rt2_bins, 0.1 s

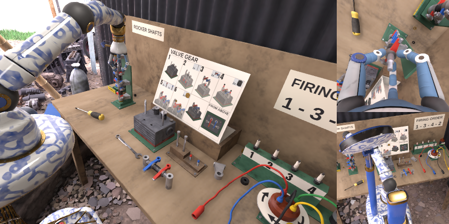R 599 278 229, -2 3 -100, 100 1 -2, 28, tips 0 -26 147, 17 9 145, -18 10 145. Base. Camera 85 -620 609, 61 58 -54, 72 -69 7

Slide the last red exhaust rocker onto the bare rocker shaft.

0 127 128 140 128 128 128 171 128 128 128 128 128 128 128 128 128 128 128 128
